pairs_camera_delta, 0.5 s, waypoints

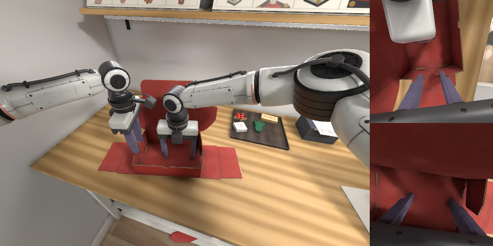R -23 127 574, 0 74 67, 100 4 -4, 92. L -173 76 534, 0 74 68, -6 68 -74, 41. Base. Head 0 42. Camera 493, 0 -75 -67

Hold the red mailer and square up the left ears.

R: position x=+64 y=-58 z=-65 rotation rx=+0.5 ry=-7.0 rz=+7.6 grip=-77 | L: position x=-2 y=+10 z=+11 rotation rx=-0.5 ry=-0.1 rz=+0.1 grip=+1 | base forward=+0 left=+0 turn_left=+0.0 | head pan=+0.1 tilt=-0.1
